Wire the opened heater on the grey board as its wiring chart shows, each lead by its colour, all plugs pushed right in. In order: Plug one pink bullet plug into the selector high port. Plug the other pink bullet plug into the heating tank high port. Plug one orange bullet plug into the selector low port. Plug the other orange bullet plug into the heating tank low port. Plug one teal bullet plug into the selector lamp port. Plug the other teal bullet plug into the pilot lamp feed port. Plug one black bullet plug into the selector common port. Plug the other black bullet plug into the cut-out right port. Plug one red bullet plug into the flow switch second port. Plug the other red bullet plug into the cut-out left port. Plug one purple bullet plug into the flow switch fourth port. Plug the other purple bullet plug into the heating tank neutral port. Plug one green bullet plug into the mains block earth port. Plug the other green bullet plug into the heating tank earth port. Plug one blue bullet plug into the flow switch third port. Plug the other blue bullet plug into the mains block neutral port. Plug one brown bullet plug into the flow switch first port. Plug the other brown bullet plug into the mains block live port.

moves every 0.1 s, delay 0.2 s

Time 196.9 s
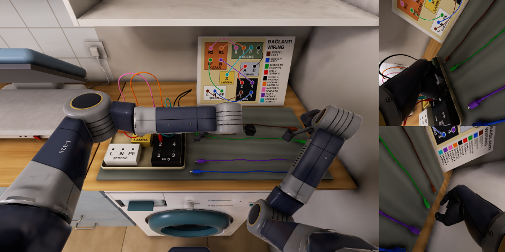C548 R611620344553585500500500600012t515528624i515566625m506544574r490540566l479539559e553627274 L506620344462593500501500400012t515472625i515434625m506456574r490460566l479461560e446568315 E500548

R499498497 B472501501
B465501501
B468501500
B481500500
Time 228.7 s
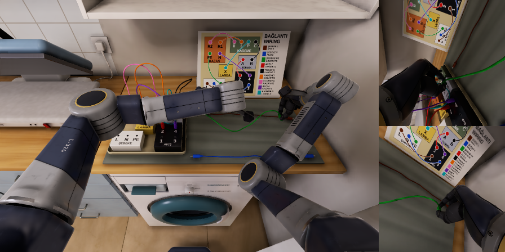C548 R588616366496600500508501600001t515535624i516557626m507545563r490543556l478542551e548611296 L506608362452587513481504402000t510463624i517443627m506456563r490459557l478459551e450567315 E500548

R471479507500499511500 L489469494498497482500r500499499e471498497
R471478507500499511500 L488471496498497482500
R471478508501499510500 L488472498497498482500t506479492i503521491r500499499
R471478508501498511500 L489474501497498482500t503486495i502514495
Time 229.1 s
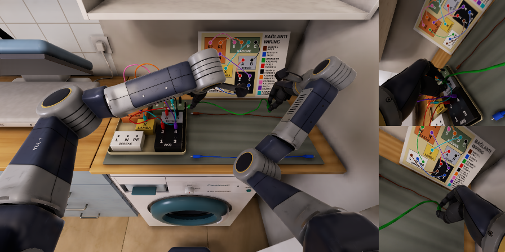C548 R577609370482598500506501600001t515535624i516557626m507545563r490543556l478542551e544604300 L503597359474596509485505401000t515464625i516443627m506455563r490458556l478458551e437565314 E500548

R471479506501498511500 L490479503498498485500t502485495
R471479506501499511500 L491482504499498487500
R472479505501499511500 L492484505499499488500t500485495i502515495
R472478504500499511500 L492486506498499489500
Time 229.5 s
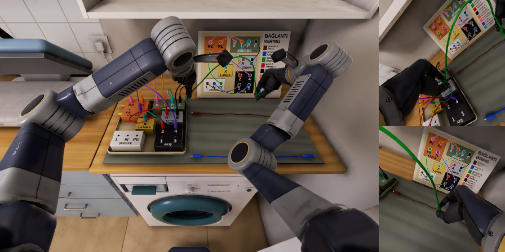C548 R562597374465594501504501600001t515535624i516557626m507545563r490543556l478542551e540598304 L499584360503600505490505401000t518464625i516442627m506455563r490457556l478458551e427567312 E500548

R473477503500499511500 L490484510498498487500
R473477503501499511500 L487480514498498484500e486506494
R475478502501499510500 L486479516498498482500
R478480501501499508500 L486480519498498482500
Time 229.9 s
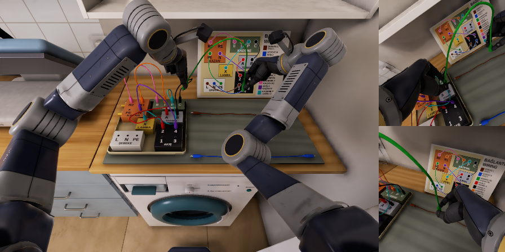C548 R549587376449586501502501600001t515535624i516557626m507545563r490543556l478542551e535592306 L496577364522597502493504400000t517464625i516442627m506455563r490457556l478458551e422569310 E500548

R484484500500499506500 L486480521498498482500
R488488500500499505500 L487480520498498482500
R494494499 L489482516498498484500
Re497497500 L492485511499498487500t500486495i503516495
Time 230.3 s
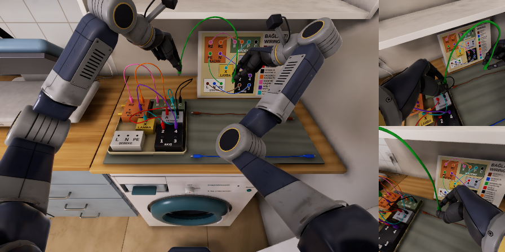C548 R539579377440580500500500600001t515535624i516557626m507545563r490543556l478542551e531587307 L491567373549587500497501400000t517464625i516442627m506455563r490457556l478458551e418573308 E500548

L496491505500499492500
hold
hold
hold
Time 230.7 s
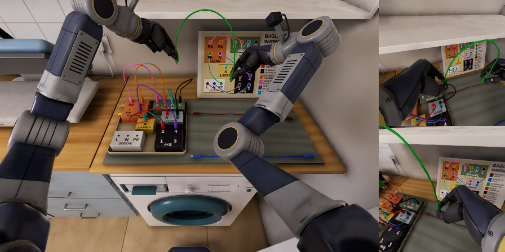C549 R538578377439579500500500600001t515535624i516557626m507545563r490543556l478542551e530585307 L488562378562578499499500400000t517464625i516442627m506455563r490457556l478458551e418575307 E500548

hold
hold
R501500499 L501500498
Lt499486495
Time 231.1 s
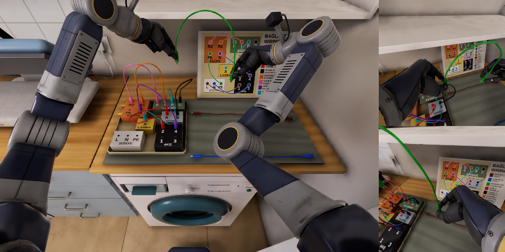C548 R538578377439579500500500600001t515535624i516557626m507545563r490543556l478542551e530586307 L488562378562578499499500400000t517464625i517442627m506455563r490457556l478458551e417575307 E500548

hold
L501499499
hold
hold
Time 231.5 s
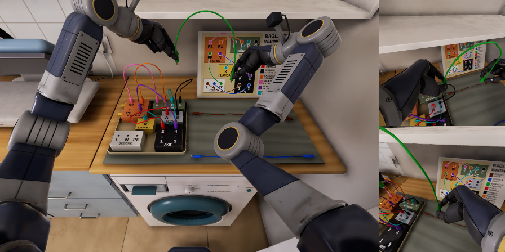C548 R539579377439579500500500600001t515535624i516557626m507545563r490543556l478542551e530586307 L489562378562578499499500400000t515464624i517442627m506455563r490457556l478458551e417575307 E500548

hold
Lt503486495
R497500495500502500500t502515495i503484494 L498501499t503484495i502518494
R489503488500506500500 L493505500t503483495i502519493
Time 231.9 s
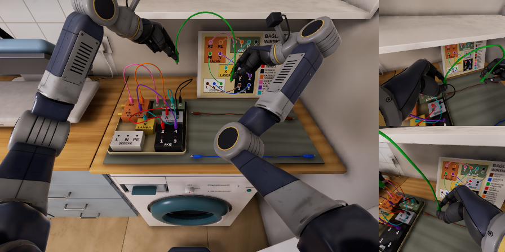C549 R539579377439579500500500600001t515535624i516557626m507545563r490543556l478542551e530586307 L489562378562578499499500400000t514464624i517442627m506455563r490457556l478458551e418575307 E500548

R479504479500511499500 L486508501500499500500
R470501470500514499500 L481509502500497500500
R464500465500516499500t502517494i502482493 L477510503500496500500e489506493
R462502463500516500500t503520493i503479492 L475512503500495501500e487507491
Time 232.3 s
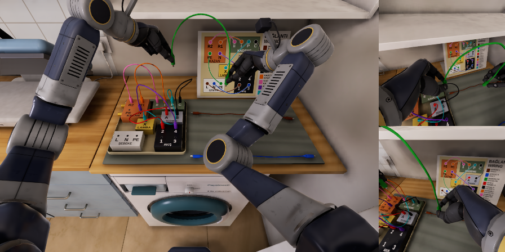C549 R534580373439579506510500600001t515535624i516557626m507545563r490543556l478542551e523591302 L485565378562579500499500400000t515464625i516442627m506455563r490457556l478458551e416577306 E500548

R462505463500515500500t503523491i504476490 L473513504500493501500
R462509464500515499500t503526490i505474488 L472513504501492501500
R462512466500514499500t504528488i506471486 L472514503501492501500
R461515467500513500500t505531486i505468483 L472515502500491501500
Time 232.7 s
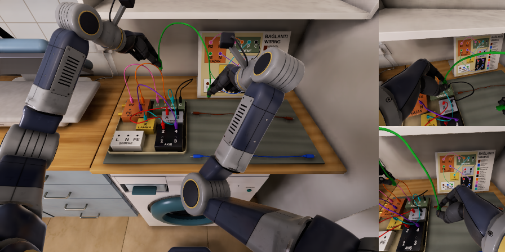C548 R515582356444579523537499593000t515536624i517557626m507545563r490543556l478542551e510602285 L473571381561579506509500400000t515464625i516442627m506455563r490457556l478458551e411581302 E500548

R461518469500512500500e496522454 L472517501500491501500
R462520471500511500500 L473518501500492501500
R461522474500510500500t504528488i506472486 L475518501500492501500e490512486
R461525477500509500500t503520492i504479491r500501499 L476520501500491501500e491512486
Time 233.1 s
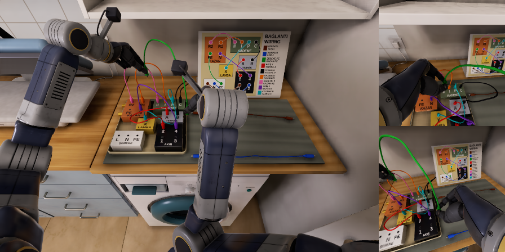C548 R498589343450580534554498584000t515536624i516557626m507545563r490543556l478542551e505614264 L460578383559580514522501403000t515464625i516442627m506455563r490457556l478458551e406587297 E500548

R462527480499506500500t503515495i503484494 L477522500500492501500
R461528484499503500500 L478523500501492500500
R461529491t502515495 L480525499501492501500
R461529498 L482526499500493501500
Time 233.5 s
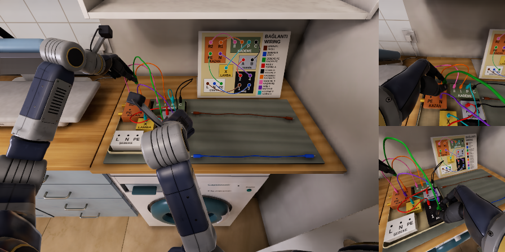C548 R482599334454580539563498577001t515535624i516557626m507545563r490543556l478542551e509621249 L450587384556580520533501406000t515464625i516442627m506455563r490457556l478458551e402593291 E500548

R467524503t502517494i503482493 L483527499500493501500
R477516506t502520492i503479491 L485529499500494501500e500516485
R485509508t502523491i503476490 L488528498500495500500e501515486
R489506509t503521492i501478490 L492525498500496500500e503514488
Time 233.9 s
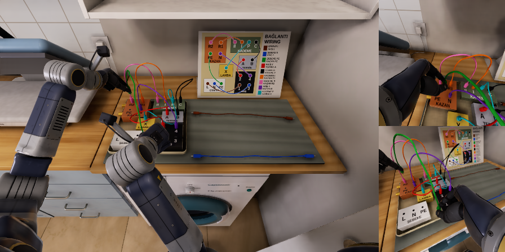C548 R464613333455580539564498577001t516535624i518557626m507545563r490544555l478542551e511622246 L440600385552581528545502411000t515464625i516442627m506455563r490457556l478458551e402601284 E500548

R488505514t504514495i498483493 L495522498e503512490
R484505522t506514495i501484493 L497519497e503510491
R484504524t505515495i503484494 L497517497t502482493i503517493e503508492
R488502520t503518494i503483494 L499513498e502506494
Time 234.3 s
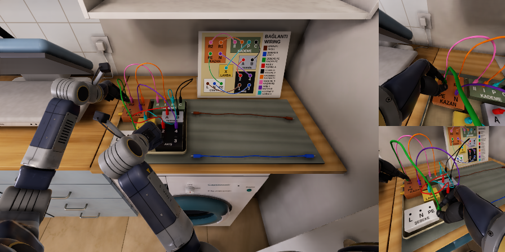C548 R457616340455580539564499577001t515535624i516557626m507545563r490544555l478542551e508620249 L436612384551581530549502413000t515464625i516442627m506455563r490457556l478458551e403607279 E500548

R494500512t500520493i503479492 L501508498i503517494
R499499504t500518493i503481492 Li503518494
Rt500515495i500482493
Ri495484493
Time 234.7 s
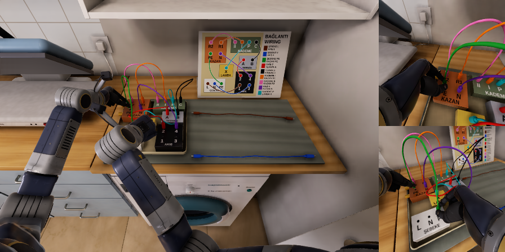C548 R453617347455580539564499577000t515536624i523556627m507545563r490544555l478542551e504616254 L435617384551581530549502413000t515463625i516441627m506455563r490457556l478458551e404610276 E500548

hold
hold
hold
L501499500
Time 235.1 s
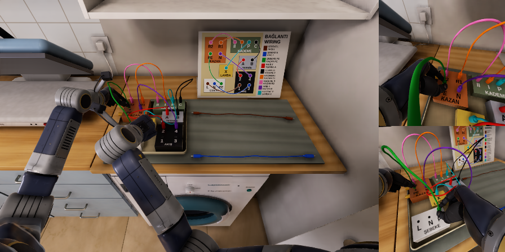C548 R453617347455580539564499577001t513535624i516556626m507545563r490544555l478542551e504616254 L435617384551581530549502413000t515463624i515441627m506455562r490457556l478458551e404610276 E500548

hold
L501498499
hold
hold
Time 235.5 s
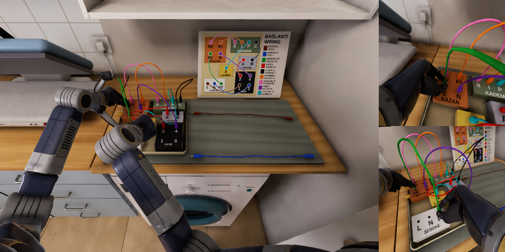C548 R453617347455580539564499577001t513535624i516556626m507545563r490544555l478542551e504616254 L435617384551581530549502413000t515463624i515441627m506455562r490457556l478458551e404610276 E500548

hold
Lt501484494i503519493
hold
hold
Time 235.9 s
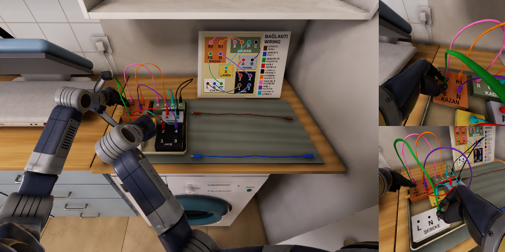C548 R453617347455580539564499577001t513535624i516556626m507545563r490544555l478542551e504616254 L435617384551581530549502413000t515463624i515441627m506455562r490457556l478458551e404610276 E500548

R501499500500501500500t503514496i503486495 L501500498502499502500t501486495i503516494
R501500501t502513496i502487495 L502502497504499504500t501486496i503515495
R501501501501501500500t503512497i502488496 L503503497t501487496i503514496
R501503500t502511497 L502503499i502513496
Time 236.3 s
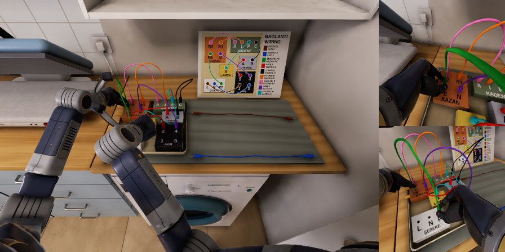C548 R453617348455580540565499576001t513535624i517556626m507545563r490544555l478542551e503615254 L435617384549581532549505413000t515464625i516442627m506455562r490457556l478458551e404611275 E500548

R501504499500500500500i502489496 L501504499t501488496
R501504499 L501504499i501513496
R501503499 L500503499
Rt502512497i501487496 Lt502486496i502515495
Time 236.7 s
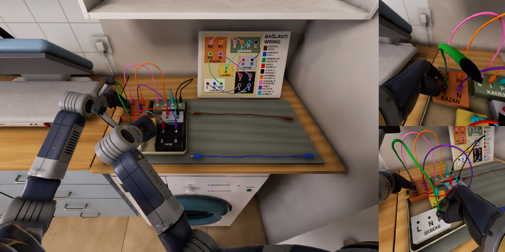C548 R453618348455580540565498576001t514534625i517556626m507545563r490544555l478542551e504616254 L435619384548581533549507413000t515464625i516442627m506455562r490457556l478458551e405613274 E500548

Rt502514496i502486495 Lt501485495i502517494
Rt502516495i502484494 Lt502483494i503519493
Rt502518494i503483493 Lt502481493i503520492
Rt503520493i503481492 Lt502479493i504521492
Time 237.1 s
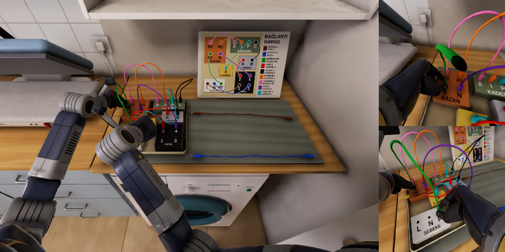C548 R453619348455580541565498576002t514534625i516556626m507545563r490544555l478542551e504616254 L435619384548581534549507413000t515464625i516442627m506455562r490457556l478458551e405613274 E500548

Lt502480493i503521492
hold
hold
hold
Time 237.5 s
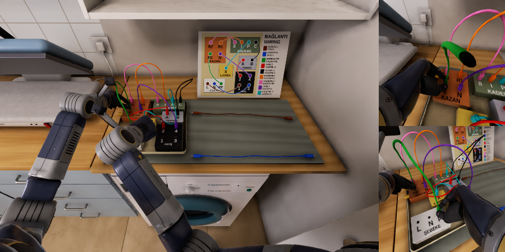C548 R453619349455580541565498576001t514534625i516555626m507545563r490544555l478542551e504616255 L435619384548581533549506413000t516463625i522442627m506455562r490457556l478458551e405613274 E500548

hold
hold
hold
Lt504481493
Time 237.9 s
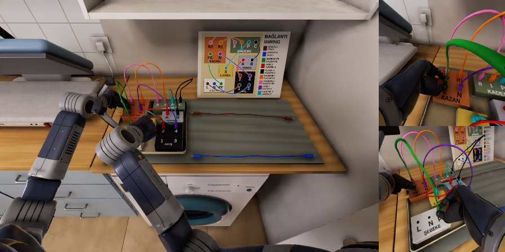C548 R453619349455580541565498576001t514534625i516556626m507545563r490544555l478542551e504616255 L435619384548581533549506413000t515463625i520442627m506455562r490457556l478458551e405613274 E500548

hold
hold
R501500499 L499500500499499497500
R501497499 L498500500498500494500
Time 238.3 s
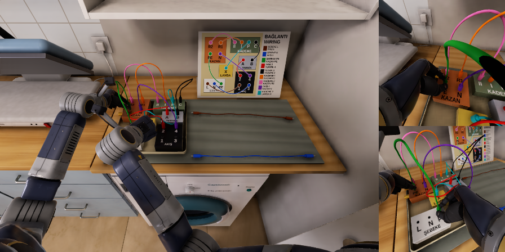C548 R453619349455580541565498576001t514534625i516556626m507545563r490544555l478542551e504616255 L435619384548581533549506413000t516463625i520442627m506455562r490457556l478458551e405613274 E500548

R501495499 L499501500498500495500
R501493499t502515495i502486495 L501502500
R501494498501501500500t502510497i502490497 L502503499500500500500
R501496499r500499501
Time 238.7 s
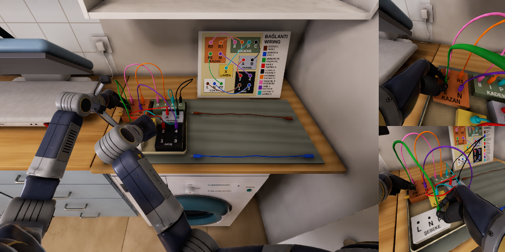C548 R453618348456580540565498576001t514534625i516556626m507545563r490544555l478542551e504615254 L434619384553579532550501413000t517463625i520442627m506455562r490457556l478458551e405613274 E500548

Rm500500501 L501503499
R501499500i501489496
hold
Lt504481493i500522491
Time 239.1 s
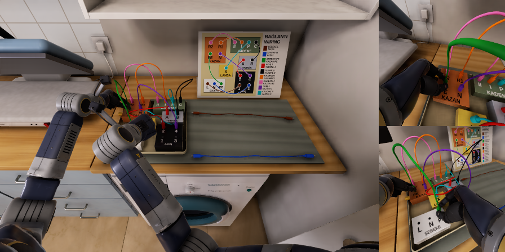C548 R453616348456580541566498575002t514534625i517556626m507545563r490543556l478542551e503615255 L434620384553579532550502413000t517463625i520442627m506455562r490457556l478458551e405613274 E500548

hold
hold
Li493523490
Lt504480493
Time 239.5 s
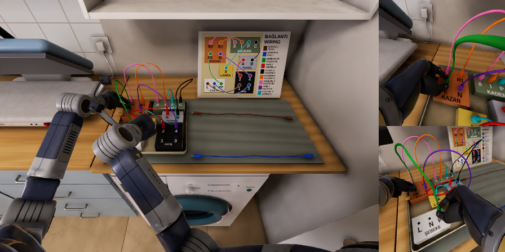C548 R453616348456580541566497575002t514534625i516556626m507545564r490543556l478542551e503615255 L434620384553579531550501413000t519464625i528444627m506455562r490457556l478458551e405613274 E500548

R501499500
Lt505480492i499521491
Lt505479492i501519492
Li502518493
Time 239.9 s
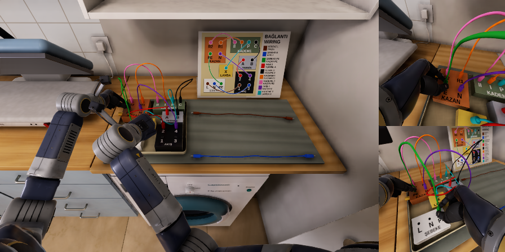C548 R453616348456580541566498575002t514534625i516556626m507545564r490543556l478542551e503615255 L434620384553579532550502413000t519464625i518443627m506455562r490457556l478458551e405613274 E500548

Lt502479492i503517494
hold
Lt500479492i503518493
hold
